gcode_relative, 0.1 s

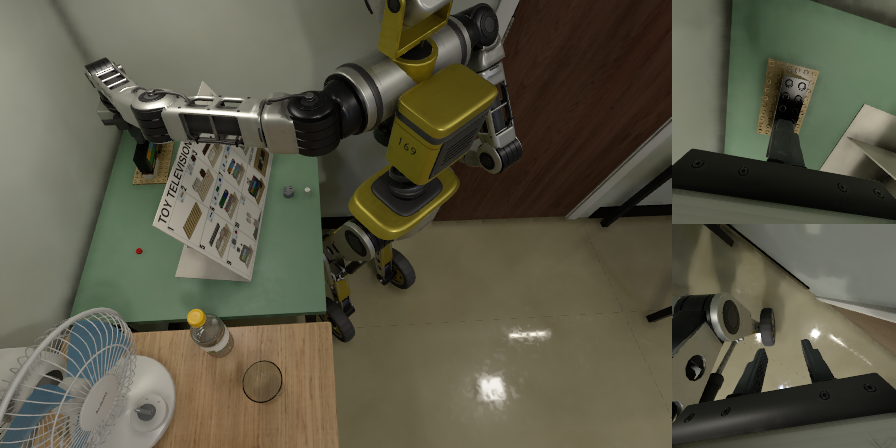R 84 -272 575, 0 0 -100, 18 -98 0, 48. L 555 429 866, -1 0 -100, -59 -80 0, 0. Base. Camera -339 532 1677, 36 -36 -86, -66 -75 4

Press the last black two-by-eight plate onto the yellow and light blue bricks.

T2 G91 G1 X-0.1 Y0.1 Z6.0
